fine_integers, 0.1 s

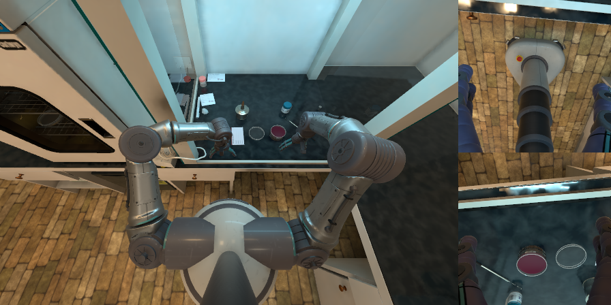R 351 -263 233, 0 0 -100, 0 100 0, 83, tips 0 -50 96, 8 49 97, -8 49 97. L 325 28 220, 0 0 -100, 0 -100 0, 83, tips 0 50 96, 8 -49 97, -8 -49 97. Camera 44 0 788, 46 0 -89, 0 -100 0
35080,-26321,23280,-14,-31413,-1,8320,0,-4983,9610,760,4899,9687,-760,4899,9687,32521,2773,22002,31415,15,12,8320,0,5004,9598,760,-4933,9671,-760,-4933,9671

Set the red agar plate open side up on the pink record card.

35097,-26311,23308,9,-31410,-1,8320,0,-4982,9610,760,4898,9687,-760,4898,9687,32448,2768,19670,31416,14,20,8320,0,5004,9598,760,-4933,9671,-760,-4933,9671
